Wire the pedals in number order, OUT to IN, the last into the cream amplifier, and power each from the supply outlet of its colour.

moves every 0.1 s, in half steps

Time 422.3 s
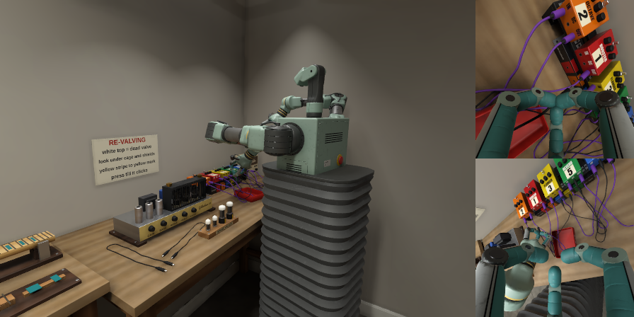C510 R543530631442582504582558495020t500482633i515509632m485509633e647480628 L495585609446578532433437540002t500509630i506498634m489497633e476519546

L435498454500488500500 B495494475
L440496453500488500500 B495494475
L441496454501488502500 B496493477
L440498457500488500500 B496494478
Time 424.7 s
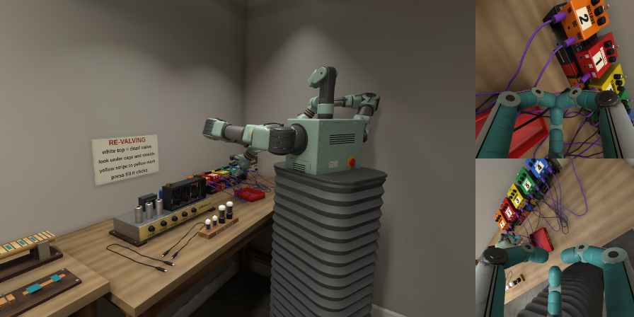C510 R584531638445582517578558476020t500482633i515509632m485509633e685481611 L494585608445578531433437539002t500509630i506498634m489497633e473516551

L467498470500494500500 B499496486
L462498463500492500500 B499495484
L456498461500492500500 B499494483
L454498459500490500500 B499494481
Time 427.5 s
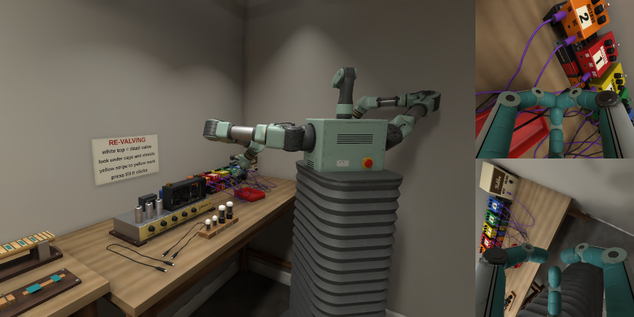C510 R653531635456582537563558447020t500482633i515509632m485509633e736481571 L494586608446578531433437539002t500509630i506498634m489497633e472517550

L486498488 B500498495
L492498493
hold
hold
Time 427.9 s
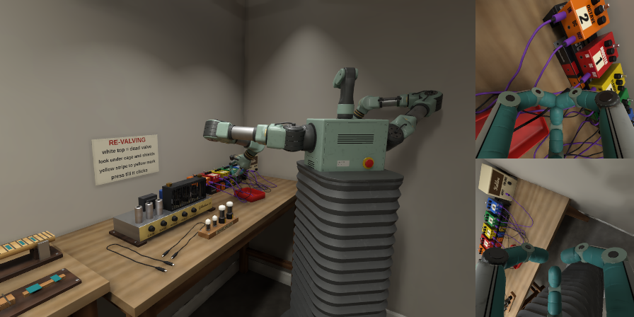C510 R655531635456582538562558447020t500482633i515509632m485509633e737481570 L494586608446578531433437539002t500509630i506498634m489497633e473518549

L499498496
hold
hold
hold
R490506497e495506514 L502498503497500502500
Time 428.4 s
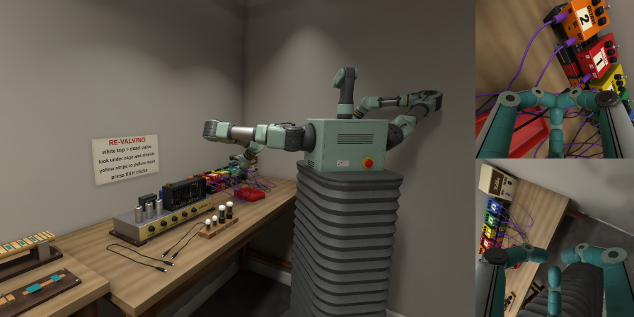C510 R655531635457582538562557447020t500482633i515509632m485509633e736481570 L494586608446578531433437539002t500509630i506498634m489497633e472518549

R476516495e490512527 L504498512492500503500
R454532495e480516547 L505500524486500508500
R432548496e469520566 L509502536478500511500
R409564496e450516583 L512506549472500516500
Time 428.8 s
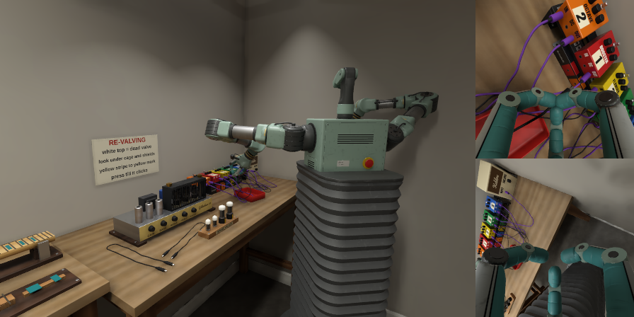C510 R649535634457582538562557447020t500482633i515509632m485509633e734483575 L494586611443578526435438544002t500509630i506498634m489497633e475516555

R392576493 L514506559464500519500
R383582490 L515506564462500523500
R380584490 L516506565461500524500
R379584488 L516508565462500526500
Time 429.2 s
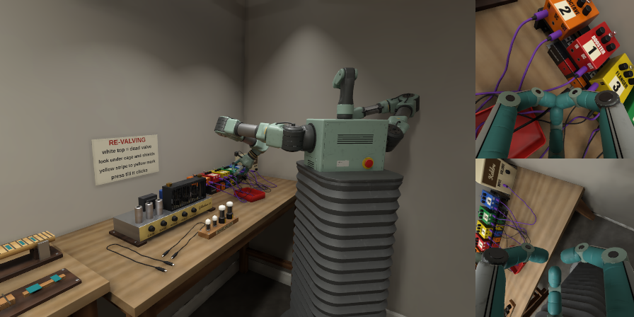C510 R631548634457582538562557447020t500482633i515509632m485509633e721483590 L496588621434574510442441556002t500509630i506498634m489497633e486514573

R379584488 L516508565462500526500
R379584488 L516508565463500528500
R379586488 L516508565465500526500
R380586490 L513514560469500526500
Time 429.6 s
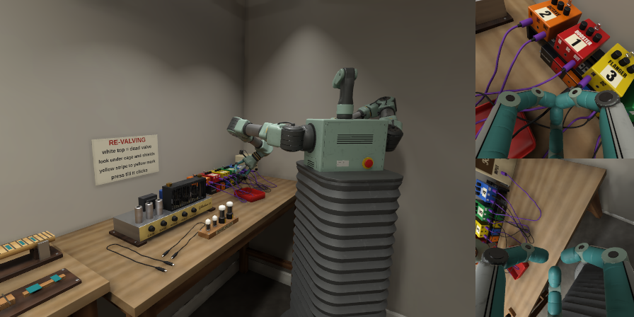C510 R611562633457582537563557447020t500482633i515509632m485509633e701487606 L498589631423564495450446568002t500509630i506498634m489497633e502515589

R380586490 L506518555474502522500t500493496i484508487m515506489
R380584490 L496526545479502518500t500494497i485507488m514505490
R380582490 L486532538485502514500i486507489
R390576490500500500500 L479534528492500509500
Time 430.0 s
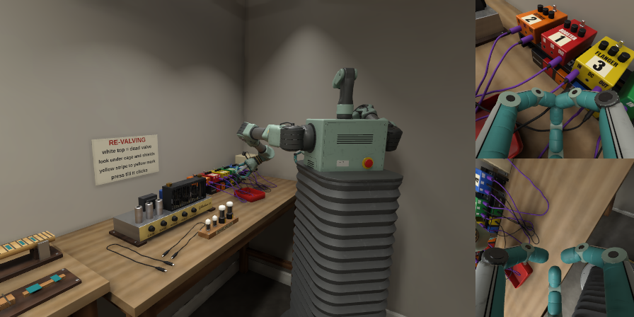C510 R591577632457582537562557447020t500482633i515509632m485509633e679497616 L498593640417554487456451576002t500509631i506498634m489496633e514523597

R403568490 L477532520
R427552492 L481524512
R450536493 L488516507
R474518495 L494508502i485507488
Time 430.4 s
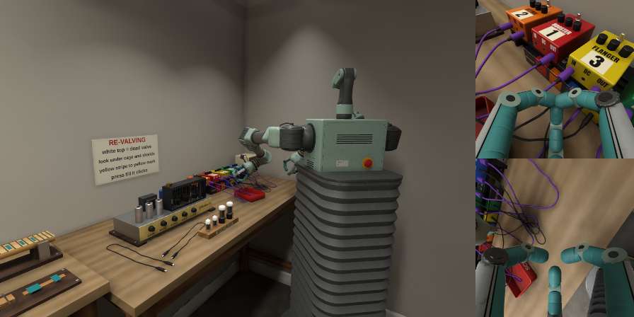C510 R577587631457582537563557447020t500482633i515509632m485509633e664506619 L494598643416552486457452576002t500509631i506498634m489496633e516530598

R489508496
hold
hold
hold
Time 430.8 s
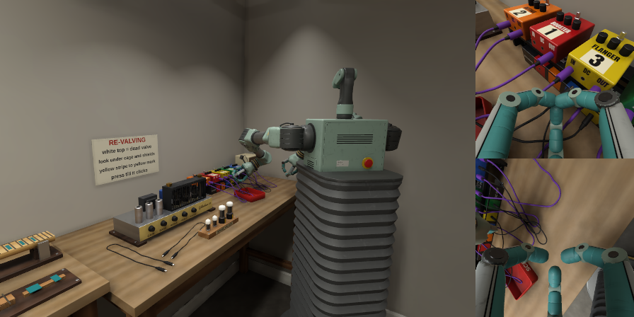C510 R575588631457582537563557447020t500482633i515509632m485509633e662507620 L494599643416552486457452576001t500509631i506498634m489496633e516531597

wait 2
R505498496 L505496496498500501500
R506498498 L508496497
hold
R506498498
